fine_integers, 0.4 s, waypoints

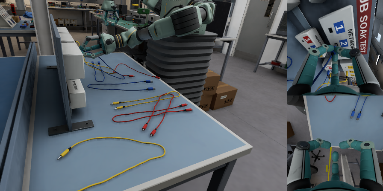R 421 -241 230, 0 0 -100, 92 -39 0, 25, tips 0 -21 133, 18 10 132, -18 11 132. L 661 184 179, 97 -8 -23, 24 19 95, 6, tips 0 5 144, 10 -6 146, -14 -9 145. Base. Camera 766 1017 384, -41 -79 -46, -90 42 8
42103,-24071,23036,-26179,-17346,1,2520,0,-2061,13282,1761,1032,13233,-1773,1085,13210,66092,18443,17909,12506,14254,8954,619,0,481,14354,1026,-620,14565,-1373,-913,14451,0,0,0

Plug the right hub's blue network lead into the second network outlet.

42162,-24157,23007,-26173,-17339,-6,2500,0,-2055,13289,1743,991,13231,-1836,1151,13236,66597,18380,17984,12215,14299,8736,0,200,-51,14145,-829,124,13480,-130,-203,13827,1,58,8
